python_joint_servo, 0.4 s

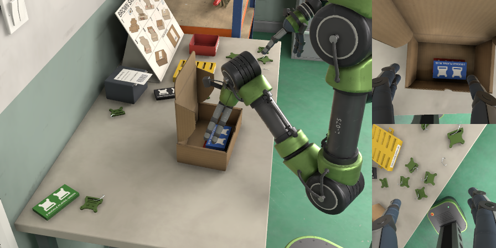R joints 34 2 127 60 -109 112, 455 -321 132, 27 14 -95, -44 -86 -25, 126, tips 0 -75 145, 12 74 147, -12 74 147. L joints -8 -12 141 27 -95 121, 414 145 114, 28 12 -95, 32 -95 -3, 126, tips 0 75 145, 12 -74 146, -12 -74 147. Torso joints 598. Base. Camera -135 1006 868, 49 -64 -60, -80 -60 -1
right.servo_j([0.598, 0.027, 2.209, 1.053, -1.898, 1.952])
right.gripper.move(0.126)
right.move_thumb(0.000, -0.075, 0.145)
right.move_index(0.012, 0.074, 0.147)
right.move_middle(-0.012, 0.074, 0.147)
left.servo_j([-0.143, -0.210, 2.456, 0.468, -1.656, 2.112])
left.gripper.move(0.126)
left.move_thumb(0.000, 0.075, 0.145)
left.move_index(0.012, -0.074, 0.146)
left.move_middle(-0.012, -0.074, 0.147)
torso.move(0.598)
base.move(0.000, 0.000, 0.000)

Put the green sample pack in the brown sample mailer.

right.servo_j([0.597, 0.028, 2.207, 1.052, -1.897, 1.952])
right.move_thumb(0.000, -0.076, 0.146)
left.servo_j([0.342, -0.307, 2.529, 0.632, -1.835, 1.590])
